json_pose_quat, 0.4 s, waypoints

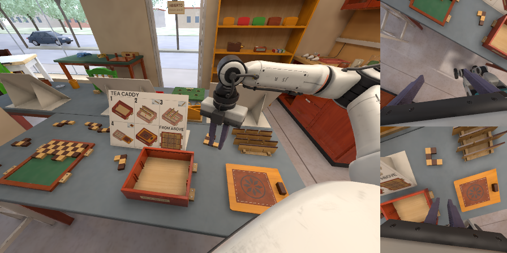R 380 -280 187, 0 1 -100, -88 -48 0, 25. L 366 385 317, 0 0 -100, 0 -100 0, 128. Base. Head -29 40. Camera 145 -41 540, 67 -37 -64, -48 -88 0
{"right": {"position": [0.380, -0.280, 0.187], "rotation": [0.002, -0.860, 0.511, 0.003], "gripper": 0.025}, "left": {"position": [0.366, 0.385, 0.317], "rotation": [0.001, 1.000, 0.000, 0.000], "gripper": 0.128}, "base": [0.000, 0.000, 0.000], "head": [-0.499, 0.698]}

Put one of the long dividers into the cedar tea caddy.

{"right": {"position": [0.383, -0.393, 0.157], "rotation": [-0.002, -0.730, 0.683, 0.001]}, "left": {"position": [0.366, 0.385, 0.316], "rotation": [0.000, 1.000, 0.000, 0.000]}}
